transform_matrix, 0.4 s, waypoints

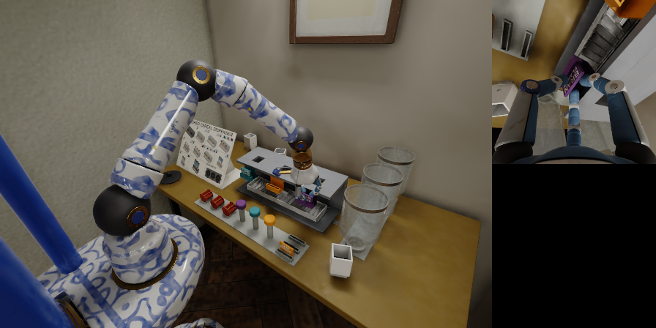R 571 -193 155, 24 -1 -97, 97 -6 24, 20, tips 0 -19 147, 15 9 146, -15 9 146. Base. Camera -80 -476 716, 65 55 -52, 60 -79 -8
matrix: 0.064 0.969 0.237 0.571 0.998 -0.064 -0.009 -0.193 0.007 0.237 -0.971 0.155; gripper: 0.020; thumb: 0.000 -0.019 0.147; index: 0.015 0.009 0.146; middle: -0.015 0.009 0.146
base: 0.000 0.000 0.000

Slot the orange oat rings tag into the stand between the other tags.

matrix: 0.064 0.969 0.237 0.564 0.998 -0.064 -0.008 -0.193 0.007 0.237 -0.972 0.172; gripper: 0.028; thumb: 0.000 -0.022 0.147; index: 0.019 0.011 0.147; middle: -0.019 0.011 0.147
